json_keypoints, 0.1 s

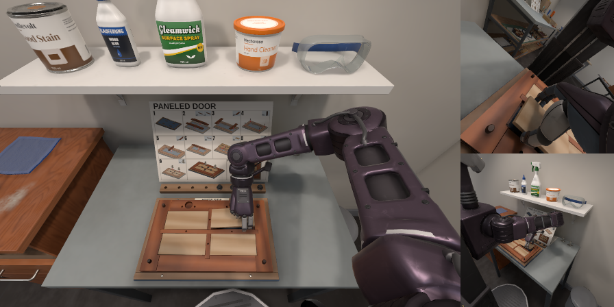R 360 -104 63, -1 -1 -100, -99 16 1, 54, tips 12 6 104, 20 73 105, 5 73 106, -9 36 47, -18 35 42. Base. Camera 129 -16 619, 66 -12 -74, -17 -98 0
{"arm": {"points": [360.9, -102.9, 182.7, 396.8, -110.0, 62.5, 323.5, -97.7, 62.9], "thumb": [12.3, 6.1, 104.3], "index": [19.9, 73.2, 105.4], "middle": [4.8, 73.0, 105.6], "ring": [-8.8, 36.1, 46.8], "little": [-18.4, 34.9, 42.3]}, "base": [0.0, 0.0, 0.000]}

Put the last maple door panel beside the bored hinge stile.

{"arm": {"points": [361.0, -106.1, 176.2, 389.3, -108.9, 55.9, 330.7, -99.6, 56.5], "thumb": [13.1, 17.4, 103.7], "index": [19.0, 67.7, 105.4], "middle": [5.5, 68.0, 104.2], "ring": [-8.6, 35.9, 46.7], "little": [-18.1, 34.9, 42.3]}, "base": [-0.1, 0.0, 0.000]}
